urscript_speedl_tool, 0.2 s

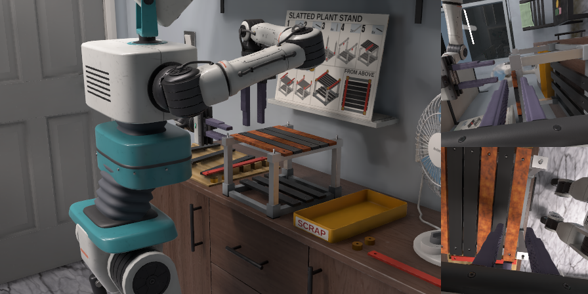R 90 392 1661, 0 100 0, -83 0 -56, 42. L 14 460 1774, 56 0 -83, 0 100 0, 24. Base. Camera 642, -1 27 96, 100 2 0

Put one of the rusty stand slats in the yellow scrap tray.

speedl(in_tool([0.000, 0.000, 0.000, 0.00, 0.00, 0.00]), a=5) # right
rq_move(172) # right
speedl(in_tool([0.000, 0.000, 0.025, 0.00, 0.00, 0.00]), a=5) # left
rq_move(208) # left
set_base([0.000, 0.000, 0.00])
